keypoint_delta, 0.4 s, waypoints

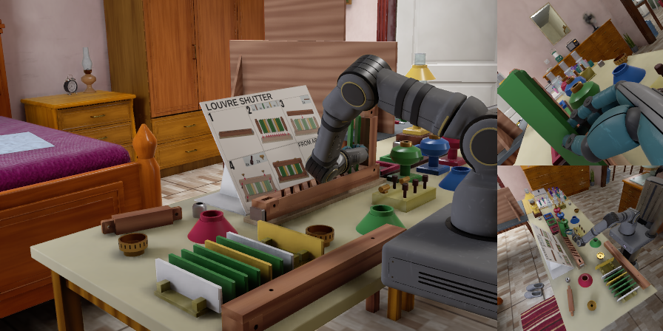R 270 356 1515, -1 7 100, 100 4 1, 3, tips 13 31 104, 20 46 105, 5 46 105. Base. Camera 479, -1 25 97, 100 3 0

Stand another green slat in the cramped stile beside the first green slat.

R500500500492500499507501499t500496500i500504500m500504500 B500500500
